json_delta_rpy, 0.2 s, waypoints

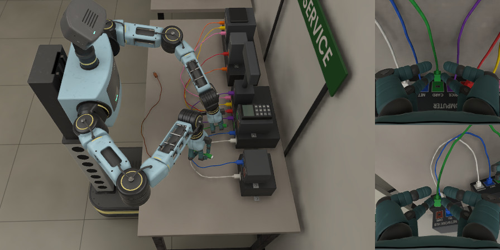R 464 -233 172, 23 -11 -97, 42 91 0, 17, tips 19 -17 109, 19 17 109, -19 13 129, -19 -14 130. L 555 -21 41, 27 0 -96, 2 100 0, 17, tips 19 17 109, 19 -16 109, -19 -14 129, -19 13 130. Base. Camera 382 -783 1270, 2 53 -85, 100 -3 1

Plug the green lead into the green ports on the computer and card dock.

{"right": {"position": {"x": 0.6, "y": 0.4, "z": -0.4}, "rotation": {"roll": 0.3, "pitch": 0.0, "yaw": -0.4}, "thumb": {"thumb_x": 0.0, "thumb_y": -0.1, "thumb_z": 0.1}, "index": {"index_x": 0.0, "index_y": 0.0, "index_z": 0.1}, "middle": {"middle_x": 0.0, "middle_y": -13.6, "middle_z": -5.9}, "ring": {"ring_x": 0.0, "ring_y": 14.0, "ring_z": -6.0}}, "left": {"position": {"x": 26.7, "y": 1.2, "z": -1.2}, "rotation": {"roll": -0.5, "pitch": -1.2, "yaw": -0.8}, "grip": 0.16, "thumb": {"thumb_x": 0.0, "thumb_y": 0.1, "thumb_z": 0.1}, "index": {"index_x": 0.0, "index_y": 0.0, "index_z": 0.1}, "middle": {"middle_x": 0.0, "middle_y": 13.7, "middle_z": -5.9}, "ring": {"ring_x": 0.0, "ring_y": -13.5, "ring_z": -5.9}}, "base": {"forward": -0.4, "left": 0.5, "turn_left": 0.0}}
